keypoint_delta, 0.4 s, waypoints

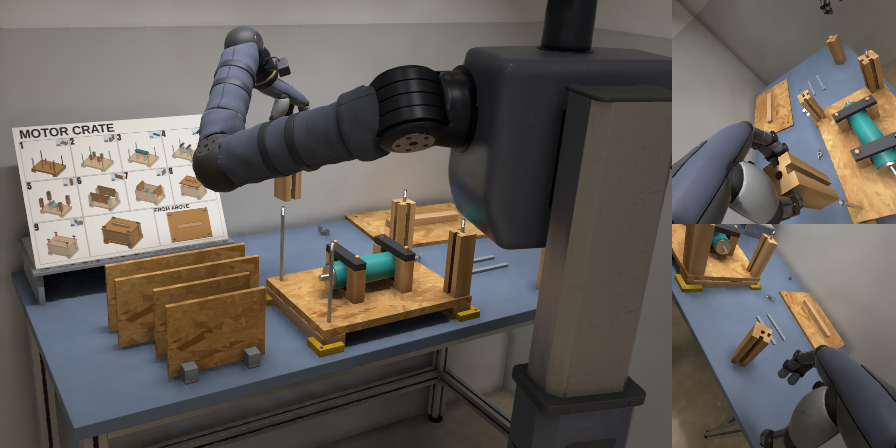R 667 536 1595, 1 100 -1, -85 1 53, 62, tips 15 8 125, 24 85 125, 6 85 125, -10 40 66, -21 39 60. L -78 386 1517, -1 100 1, -76 0 -65, 35, tips 15 -21 124, 24 -70 125, 6 -70 125, -10 -42 56, -22 -42 51. Base. Camera 737, 2 35 94, 100 -4 0

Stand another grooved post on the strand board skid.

R500500500503501498496501503t500500500i500500500m500500500r500500500l500500500 L490499475507499513493500482t502479495i499511497m500511496r500500500l501500500 B500500500
